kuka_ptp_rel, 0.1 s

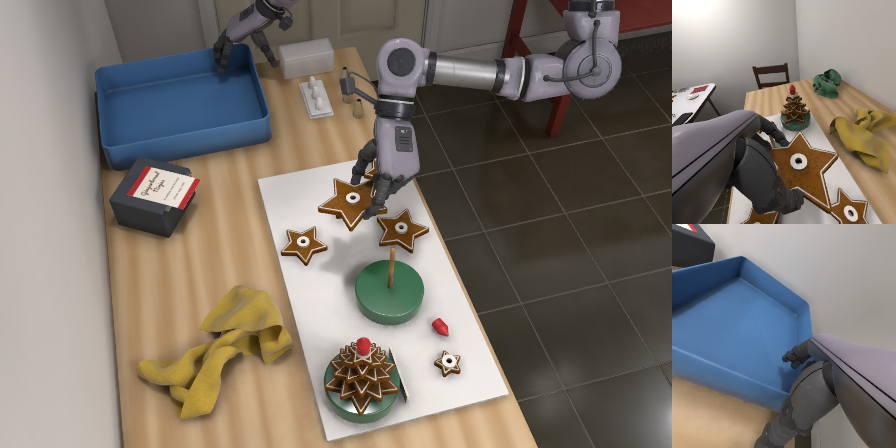R joints 34 -19 44 152 44 -160, 621 41 53, 0 0 -100, 100 0 0, 96, tips 15 -12 123, 26 105 124, 5 106 125, -16 106 122, -40 102 103. L joints -8 32 105 -9 -90 123, 405 549 173, 42 9 -90, 31 -95 4, 38, tips 14 -11 124, 24 -84 126, 5 -44 63, -12 -42 56, -28 -40 51. Torso joints 717. Base. Camera 486 1317 1062, -3 -62 -78, -100 5 -1

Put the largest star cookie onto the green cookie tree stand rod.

L: PTP_REL {A1 -4.24, A2 5.82, A3 0.55, A4 4.55, A5 2.53, A6 4.45}
L: GRIP(22.6)
L: SET_ring({ring_x -0.2, ring_y -1.3, ring_z -0.6})
